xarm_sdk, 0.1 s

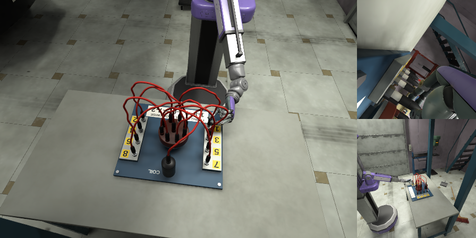R 745 32 76, 50 -86 -10, 87 50 2, 9, tips 7 33 122, 24 57 122, 6 57 124, -8 29 65, -17 31 57. Base. Camera 1277 -67 823, -57 -5 -82, -12 99 2
arm.set_servo_cartesian([745.0, 31.6, 75.7, 169.9, 84.2, 109.7])
arm.set_gripper_position(80)
arm.move_thumb(7.1, 33.4, 121.8)
arm.move_index(24.1, 57.2, 121.8)
arm.move_middle(5.6, 57.1, 123.8)
arm.move_ring(-7.6, 29.2, 64.5)
arm.move_little(-16.7, 31.5, 56.6)
base.move(0.0, 0.0, 0.0)

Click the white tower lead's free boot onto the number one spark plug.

arm.set_servo_cartesian([742.0, 33.2, 84.5, 174.4, 84.1, 114.2])
arm.set_gripper_position(83)
arm.move_thumb(6.3, 32.7, 121.2)
arm.move_index(22.6, 56.3, 121.5)
arm.move_middle(5.4, 57.2, 123.4)
arm.move_ring(-7.7, 29.2, 64.5)
arm.move_little(-16.8, 31.5, 56.8)
